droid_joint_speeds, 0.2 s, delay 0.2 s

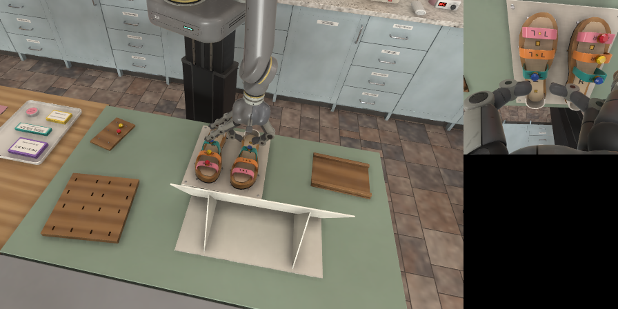R joints -69 46 -8 121 15 18 110, 263 383 120, 0 -1 -100, 35 -94 1, 29, tips 0 -27 158, 30 124 157, 0 25 160, -30 124 158. Torso joints 959. Base. Camera 919 664 847, -59 -30 -75, -51 86 6

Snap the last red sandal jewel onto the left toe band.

[0.62, -0.12, 0.24, 0.58, -0.06, -0.60, -0.42, 0.81, 0.000, 0.000, 0.000, 0.000, 0.000, 0.000, 0.000, 0.000, 0.000, 0.000, 0.000, 0.000, 0.000, 0.000, 0.000, 0.00]
